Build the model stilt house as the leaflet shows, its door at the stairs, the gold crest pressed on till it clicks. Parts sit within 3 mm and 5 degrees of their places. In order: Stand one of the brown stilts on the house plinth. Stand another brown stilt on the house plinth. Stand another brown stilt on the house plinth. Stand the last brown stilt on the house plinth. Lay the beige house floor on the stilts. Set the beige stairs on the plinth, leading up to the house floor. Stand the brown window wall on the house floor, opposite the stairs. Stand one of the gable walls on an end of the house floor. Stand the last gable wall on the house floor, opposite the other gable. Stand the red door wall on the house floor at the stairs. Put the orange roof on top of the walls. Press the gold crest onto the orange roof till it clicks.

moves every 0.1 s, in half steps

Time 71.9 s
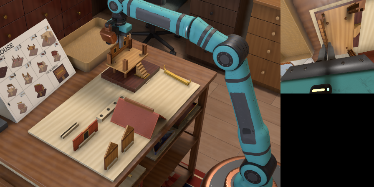C540 R481777665500600500584500445005

R498518501
R497518502
R497518502
R498518501
R498516501
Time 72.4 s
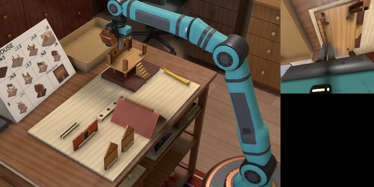C540 R480780665500600500584500445005

hold
hold
R498506501502500499500
hold
hold
hold
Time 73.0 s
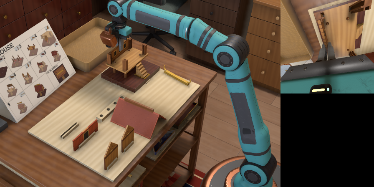C540 R480781665500600500584500445005

R498506501500500500513
hold
hold
R498504501502500499500
R498498501
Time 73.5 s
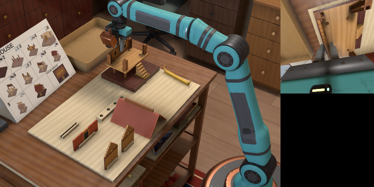C540 R480781665500600500584500445018

R498484501
R498466501
R500448493
R500442478
R504450447
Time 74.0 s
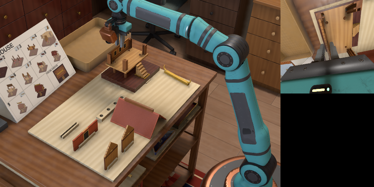C540 R481775664500600501584500445018

R508466414
R513484381
R516494360500500500504
R517502350
R516504346
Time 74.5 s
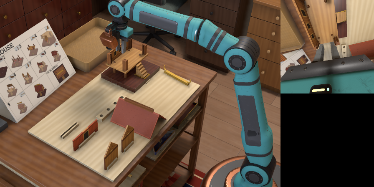C540 R483769640500600501584500445022

R516504346
R516502346
R516502346
R516502346
R518504345
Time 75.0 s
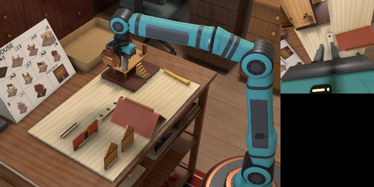C540 R487769608500600501584501445022

R516504346
R516504346
R516502346
R518502345
R518502345
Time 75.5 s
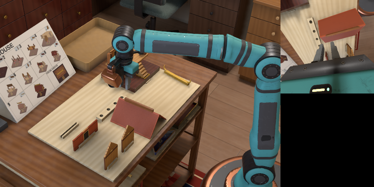C540 R491769576500600502584501445022

R516502346
R516502349496500501500
R516506356
R515510370
R510524395
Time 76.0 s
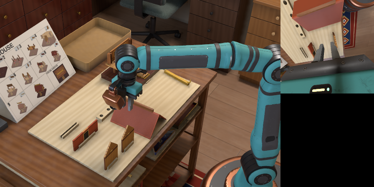C540 R494770545500600501584500445022

R507536424
R504542455
R502538477
R500526493
R500516500
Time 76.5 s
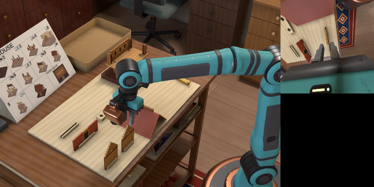C540 R496776534500600500584500445022

R499508503500500500500
hold
hold
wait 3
R501502504
hold
